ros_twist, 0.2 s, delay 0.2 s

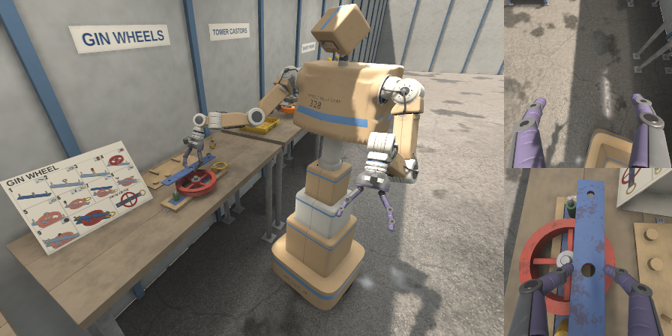R 610 -418 91, 49 12 -87, 24 -97 0, 43, tips 0 -29 146, 0 30 146. L 462 374 163, 51 19 -84, 34 -94 -1, 126, tips 0 75 146, 0 -74 147. Base. Camera 1070 548 678, -58 -64 -51, -73 68 -4

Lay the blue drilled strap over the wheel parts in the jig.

right_twist: {linear: {x: 0.009, y: 0.085, z: -0.017}, angular: {x: -0.06, y: 0.12, z: 0.03}}
right_gripper: {position: 0.028}
right_thumb: {thumb_x: 0.000, thumb_y: 0.000, thumb_z: 0.000}
right_index: {index_x: 0.000, index_y: 0.000, index_z: 0.000}
left_twist: {linear: {x: 0.000, y: 0.002, z: -0.001}, angular: {x: 0.00, y: 0.00, z: 0.00}}
left_gripper: {position: 0.126}
left_thumb: {thumb_x: 0.000, thumb_y: 0.000, thumb_z: 0.000}
left_index: {index_x: 0.000, index_y: 0.000, index_z: 0.000}
cmd_vel: {linear: {x: 0.000, y: 0.000}, angular: {z: 0.00}}
